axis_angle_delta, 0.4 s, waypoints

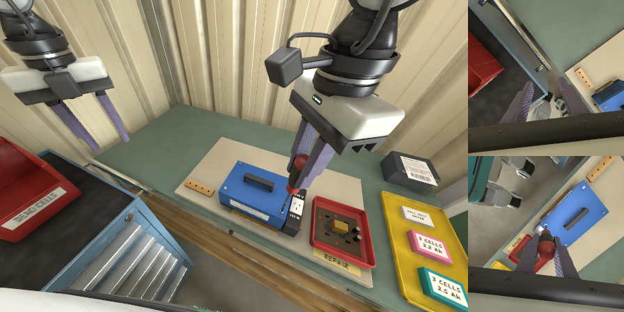R 352 -86 261, 1 0 -100, 95 31 1, 29. L 400 350 257, 0 0 -100, 68 -74 0, 53. Base. Head 8 45. Camera 150 11 498, 70 10 -71, 14 -99 0

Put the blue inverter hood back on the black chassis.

right position: 0.0 0.0 0.3; rotation: 0.01 0.01 -1.00 32.3; gripper: 0.0
left position: 0.0 0.0 0.0
base: 0.0 0.0 0.0
